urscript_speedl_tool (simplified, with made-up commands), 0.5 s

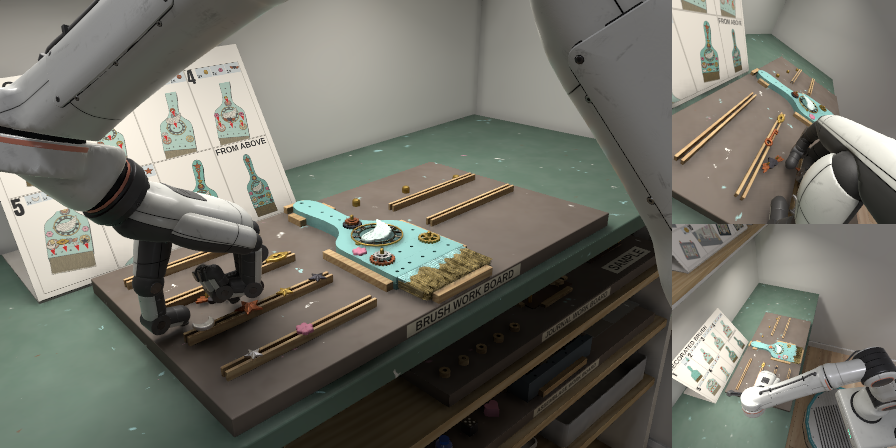R -162 378 603, 0 100 5, 77 -4 63, 27, tips 23 33 155, 23 100 156, 9 62 106, -14 57 94, -30 56 84. Base. Camera 1205, -2 41 91, 100 4 0

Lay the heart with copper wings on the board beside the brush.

speedl(in_tool([0.008, 0.004, 0.014, 0.00, -0.01, 0.00]), a=5)
rq_move(204)
set_thumb([0.000, 0.000, 0.000])
set_index([0.000, 0.000, 0.000])
set_middle([0.000, 0.000, 0.000])
set_ring([0.000, 0.000, 0.000])
set_little([0.000, 0.000, 0.000])
set_base([0.000, 0.000, 0.000])
